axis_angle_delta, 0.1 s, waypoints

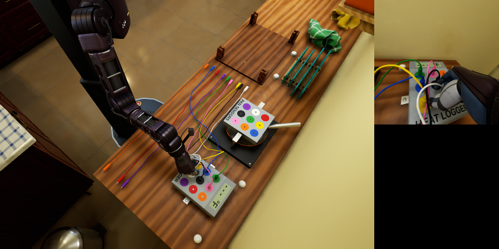R 470 -515 94, 40 14 -91, 35 -94 1, 12, tips 12 23 105, 13 57 105, 5 37 61, -8 34 55, -18 33 50. Base. Camera 477 -763 942, -7 46 -89, 99 12 -2

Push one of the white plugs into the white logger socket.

position: -0.2 -0.2 -2.2; rotation: 0.82 0.00 -0.58 0.6; gripper: 1.3; thumb: 0.1 -0.1 -0.1; index: -0.1 0.0 0.0; middle: 0.0 0.0 0.0; ring: 0.0 0.0 0.0; little: 0.0 0.0 0.0
base: 0.0 0.0 0.0
